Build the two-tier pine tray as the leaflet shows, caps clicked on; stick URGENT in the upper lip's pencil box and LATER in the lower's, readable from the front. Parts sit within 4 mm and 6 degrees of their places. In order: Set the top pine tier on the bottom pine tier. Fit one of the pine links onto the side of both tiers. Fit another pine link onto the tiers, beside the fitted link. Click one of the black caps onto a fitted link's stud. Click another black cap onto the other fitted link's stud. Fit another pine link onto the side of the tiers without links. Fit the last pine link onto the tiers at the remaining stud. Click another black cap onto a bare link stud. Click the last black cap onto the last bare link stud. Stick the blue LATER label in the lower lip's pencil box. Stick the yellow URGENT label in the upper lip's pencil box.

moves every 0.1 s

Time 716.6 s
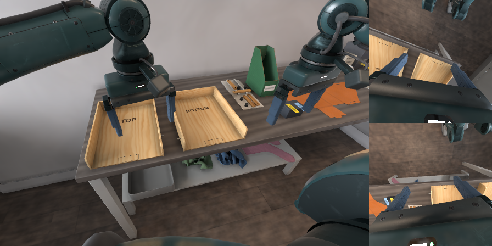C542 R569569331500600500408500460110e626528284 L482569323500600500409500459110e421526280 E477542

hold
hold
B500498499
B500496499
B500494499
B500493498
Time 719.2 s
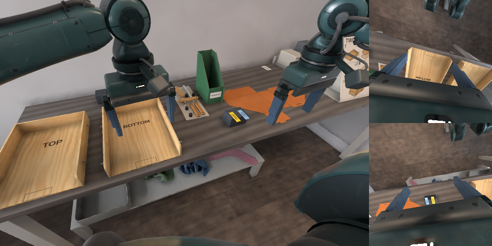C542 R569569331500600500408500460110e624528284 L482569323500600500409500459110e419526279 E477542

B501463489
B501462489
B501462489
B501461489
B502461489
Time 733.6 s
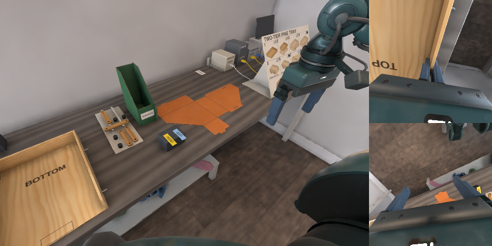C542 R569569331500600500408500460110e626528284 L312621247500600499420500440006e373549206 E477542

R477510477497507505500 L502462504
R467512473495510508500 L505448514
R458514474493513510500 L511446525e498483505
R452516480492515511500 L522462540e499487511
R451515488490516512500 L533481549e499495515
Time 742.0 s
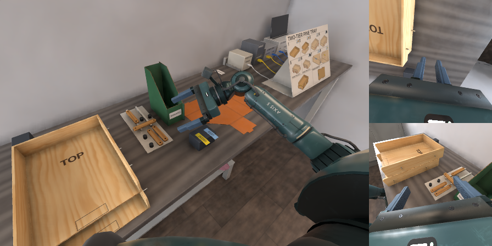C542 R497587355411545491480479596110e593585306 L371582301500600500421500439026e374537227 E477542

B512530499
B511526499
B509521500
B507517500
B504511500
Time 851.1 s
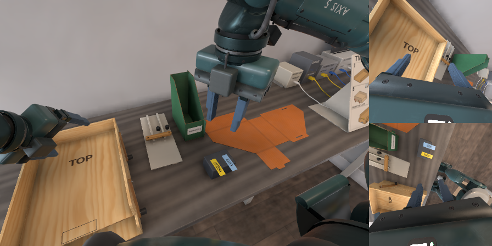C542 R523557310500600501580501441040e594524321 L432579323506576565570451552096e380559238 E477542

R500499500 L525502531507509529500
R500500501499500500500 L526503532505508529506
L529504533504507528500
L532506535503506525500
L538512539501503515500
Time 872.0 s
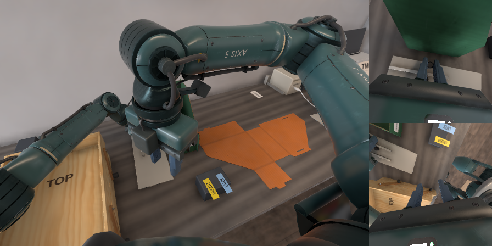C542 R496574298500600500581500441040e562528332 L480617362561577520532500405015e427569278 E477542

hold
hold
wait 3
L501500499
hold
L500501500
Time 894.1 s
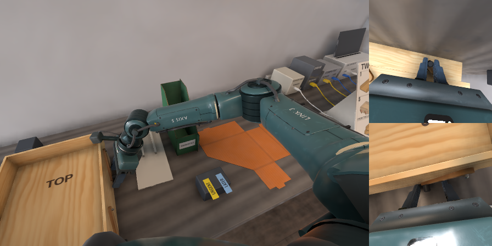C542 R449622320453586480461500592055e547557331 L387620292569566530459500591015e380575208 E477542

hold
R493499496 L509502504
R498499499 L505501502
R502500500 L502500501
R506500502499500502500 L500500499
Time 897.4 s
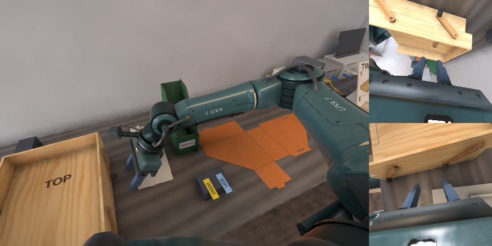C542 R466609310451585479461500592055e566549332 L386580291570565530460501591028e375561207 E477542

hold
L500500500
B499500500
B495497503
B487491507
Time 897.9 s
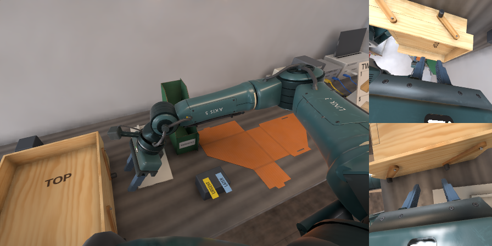C542 R466609310451585479461500592055e566549332 L386580291570564530460501591028e375561207 E477542

B477485513
L501499499500500501500 B468479517
B461474521
B455470525
L501499500 B451466528
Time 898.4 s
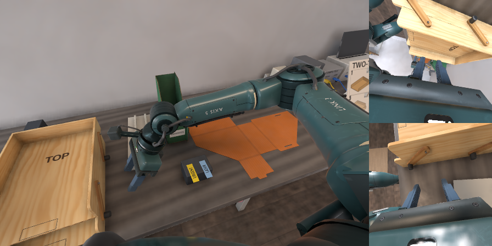C542 R466609310451585479461500592055e566549332 L386580291570565530460501592028e375561206 E477542

B449465529
B447464529
B448464529
B451466528
B455469525
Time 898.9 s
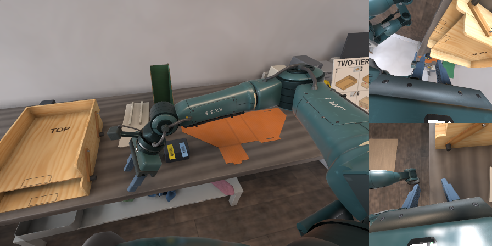C542 R466609310451585479461500592055e564549333 L386580291570565530460501591028e372562210 E477542

B460473522
B467478519
B476484514
B485490509
B493496504
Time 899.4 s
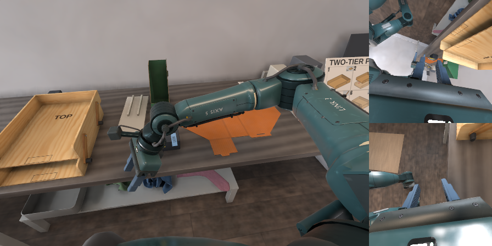C542 R466609310451585479461500592055e566549332 L386580291570565530460501591028e375561207 E477542

hold
hold
hold
hold
E501500
E516500
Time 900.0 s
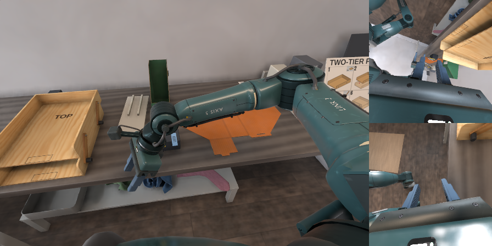C542 R466609310451585479461500592055e566549332 L386580291570565530460501592028e375561207 E477542

E545500
E578500
E602500
E608501
E595501
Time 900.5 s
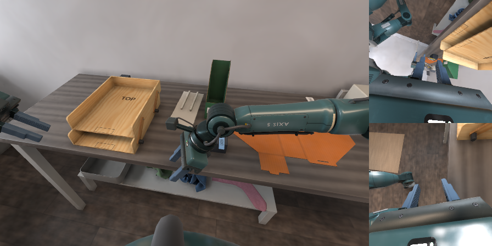C542 R501609319447585500500500600055e601549300 L420580332576565501498501600028e377561258 E499542

E563500
hold
hold
hold
hold
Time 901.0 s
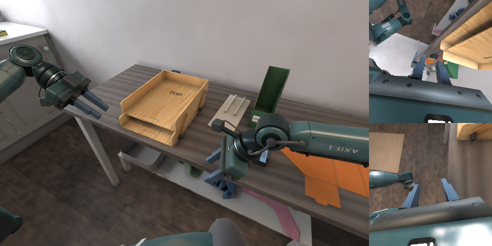C542 R521609317448585511522500598055e615549277 L444580348575565484520501598028e387561285 E512542

hold
hold
R515490505 L515493495498496501500
R531479509 L530485490496492502500
R543470513 L541481488494487503500
R549466515 L547482489492482503500
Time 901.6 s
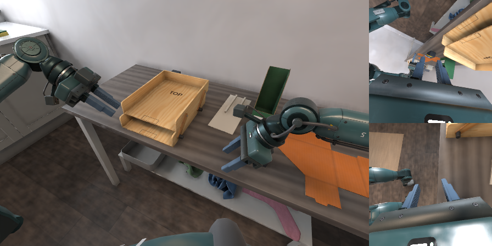C542 R535599322448585512522500598055e621546271 L458574344574567491504508600028e386561285 E512542

R552463516 L549486490490479503500
R553463516 L549489492489478502503
R554462517 L549493494489476501500
R553464516 L547497496489474500500
R549466515 L546500497488474499500
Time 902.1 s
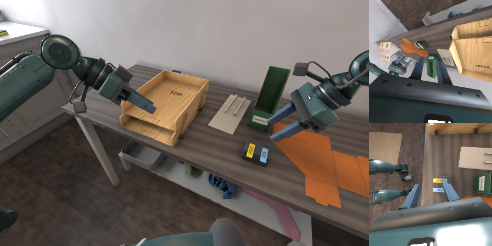C542 R564579331448584512522500598055e629539260 L485570341572569511461527588031e391561291 E512542

R543470513e502486495 L546502499488473498500
R525483508e501490497 L545505501488473497500
R508494503e500499500 L543507501488473496503
Re500501500 L543510502489472495500
L541512503490472494504
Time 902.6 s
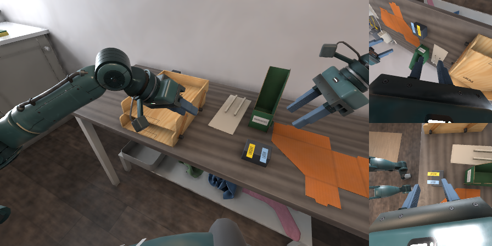C542 R574572333448585512522500598055e630536258 L510574341566568532427547550035e406566303 E512542

L541512501490472492500
L540512500490472491500
L540514498491473490500
L540516495491473489500
L539517492492473488500
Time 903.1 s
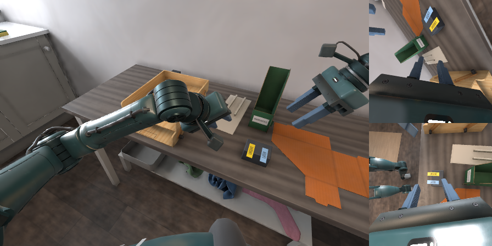C542 R573572334448585512522500598055e630536258 L530581340557565550423564505035e432579310 E512542

L537518488493474488503e549525493
L535520484494475487500e546526487
L533522480495476486500e544528479
L530525475496477486500e541529473
L528527472496479486500e537527469
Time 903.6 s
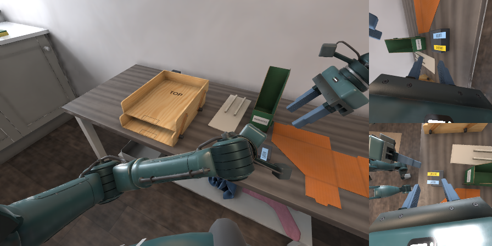C542 R573572334448585512522500598055e630536258 L551594329544558568452579463038e458593301 E512542

L527528475497482487500e531522469
R500500500 L526529481498484488500e526517471
L521528493499488490500e519512478
L516525502499492493500e511507486
R500500500 L508515504499496496500
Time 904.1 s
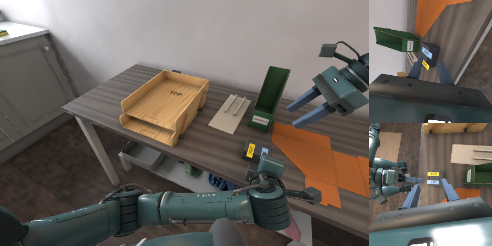C542 R573572333448585512522500598055e630536258 L563609323537553576476585452038e470602287 E512542

hold
L500500500500500500500
hold
L500500502
L502502508
L505505514501501501500
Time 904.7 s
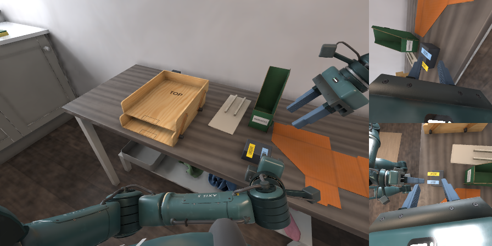C542 R573572333448585512522500598055e630536258 L563610324537553576477585452038e471602287 E512542

L507506515
L506505514
L506503513
L506501512
L504500507
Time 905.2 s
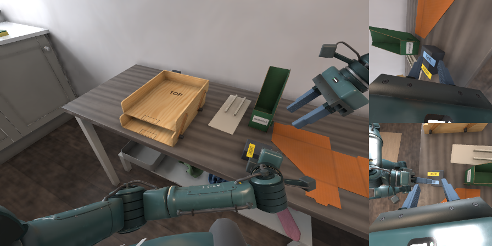C542 R573572333448585512522500598055e630536258 L567612332537553576476585453038e473600289 E512542

L501500502
hold
L500500500500500500495
L500500500
L500500500500500500495e500498503
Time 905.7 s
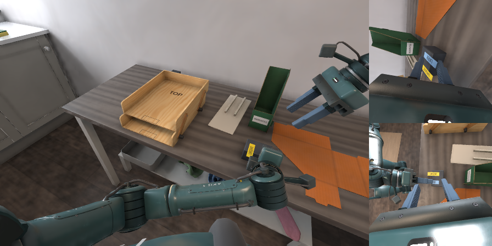C542 R573572333448585512522500598055e630536258 L567612333537553576476585453033e473600289 E512542

hold
L500500500500500500495
hold
L500500500500500500495
hold
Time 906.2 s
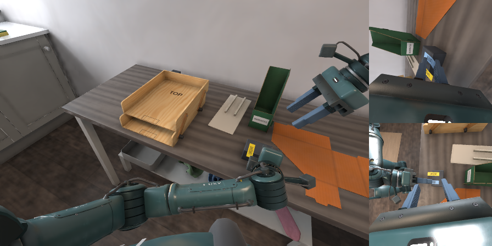C542 R573572333448585512522500598055e630536258 L567612333537553576476585453018e473599289 E512542

L500500500500500500495
hold
L500500500500500500496
hold
L500500500500500500497
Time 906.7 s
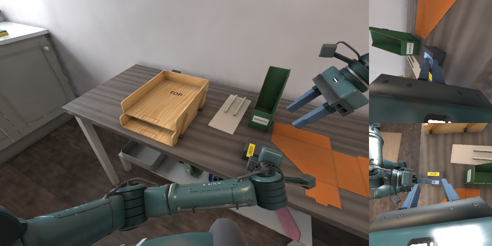C542 R573572333448585512522500598055e630536258 L567612333537553576476585453009e473599289 E512542

hold
L500499500500500500497
L499496499
L499491498
L499489498
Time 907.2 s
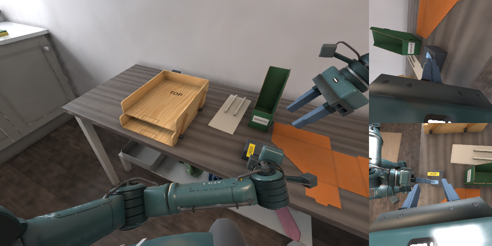C542 R573572333448585512522500598055e630536258 L566610332537553576476585453000e473599290 E512542

L499487498
L499483497
L499481497e503495505
L499488498
L499496499
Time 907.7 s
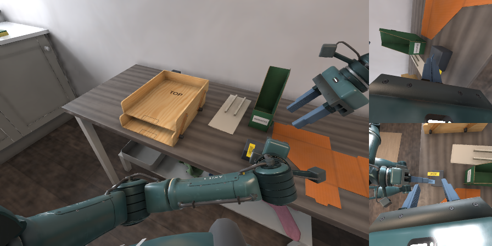C542 R573572333448585512522500598055e630536258 L566602331537553576476585453000e474597291 E512542

hold
hold
hold
hold
L500501501
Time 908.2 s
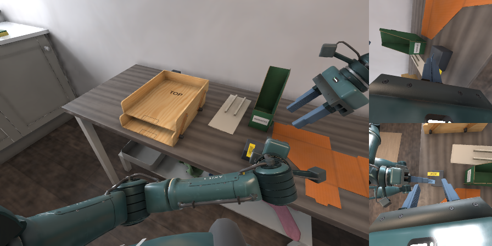C542 R573572333448585512522500598055e630536258 L566602331537553576476585453000e474597291 E512542

hold
hold
hold
R500490500 L490488505
R500479500 L476478511
R499471500 L458484517e465501513
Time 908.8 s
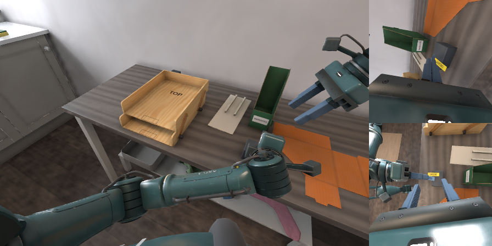C542 R573568333448585512521500598055e629534259 L561597334537553576476585453000e471597293 E512542

R500471500 L444496520500501501500e448503512
R500482500 L439504515499504505500e441502509
L439508507497508510500e440497506
R500500500 L442509502495511514500e442490506
L444509499495514517500e443484505
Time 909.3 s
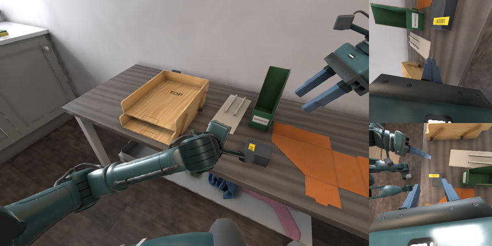C542 R574560333448585512522500598055e629531259 L529599340538561570460579453000e440596298 E512542

L447509497494517518500e446480503
L448509496493518518500e446476501
L449509495493520517500e448472498
L450509495493521517500e451470494
L451508496493522516500
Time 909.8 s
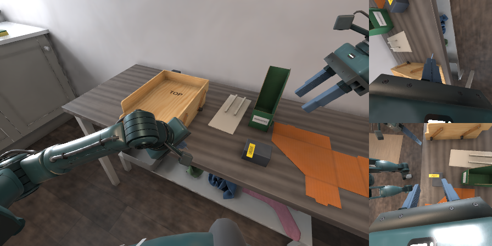C542 R574560333448585512522500598055e629531259 L503603338536578551426557464000e410582297 E512542

L452506498492523514500
L452506501492523513500
L452504505492524512500
L456500514492525511500
L462495524492525509500
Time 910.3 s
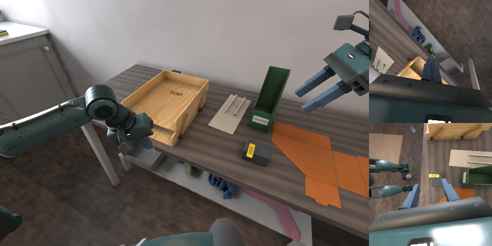C542 R574560333448585512522500598055e629532259 L474605340530593520405531500000e394567291 E512542

L478491534492524508500
L495487542492523507500
L507489545492521505500
L511496543494518504500
L509509532496514503500
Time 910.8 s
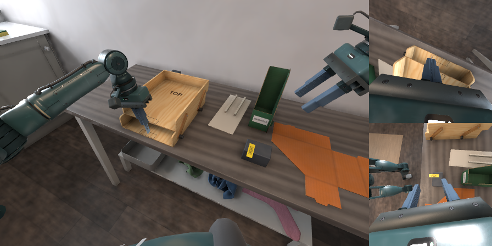C542 R574560333448585512522500598055e629531259 L470600361524597495409524534000e411564308 E512542

L506519519497510502500
L503515509
hold
hold
hold
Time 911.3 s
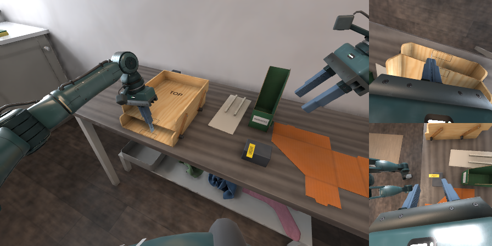C542 R574560333448585512522500598055e629532259 L472605367522597490412524542000e418564311 E512542

R483492502500503500500 L500501500500501500500
R465485504501507500500
R451486506502511499500 L500501500500500500500
R444494508502513499490e484484519
R441504509502515499500
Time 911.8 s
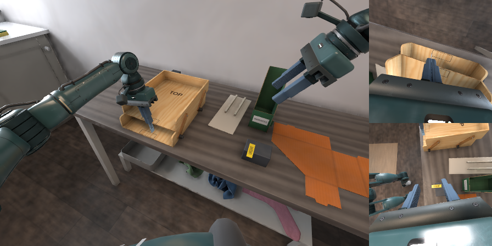C542 R554555336452585521536498593051e623526266 L472606367521597490412524542000e418564311 E512542

R441511510503517499485
R444517510504519500500
R447521510505519501491
R449525510505519502500
R451527510505520503491
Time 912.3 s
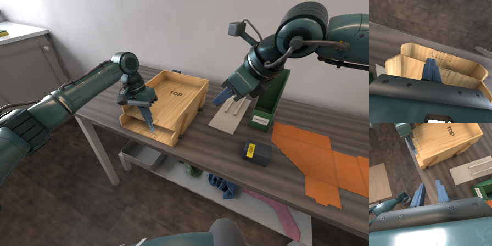C542 R523565341462583542565492575027e608521280 L472606367521597490412524542000e418564311 E512542

R453529510506520504500
R453531510507520504492
R454532510507520504500
R455532510507519505489
R455534510507519505500e443524520
